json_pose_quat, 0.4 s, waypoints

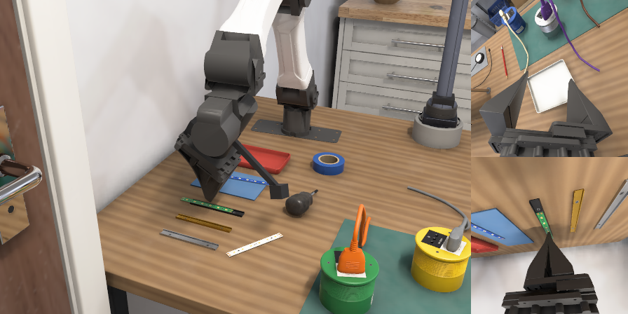R 427 -362 807, -9 -50 -86, 99 -10 -4, 0. L 296 299 905, 73 -10 -67, -53 -70 -48, 75. Camera 1135 -68 1282, -84 -29 -46, -33 94 0
{"right": {"position": [0.427, -0.362, 0.807], "rotation": [0.160, 0.714, 0.650, -0.206], "gripper": 0.000}, "left": {"position": [0.296, 0.299, 0.905], "rotation": [0.112, -0.835, 0.371, -0.390], "gripper": 0.075}}

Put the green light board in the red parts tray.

{"right": {"position": [0.422, -0.370, 0.799], "rotation": [0.162, 0.708, 0.652, -0.217]}}
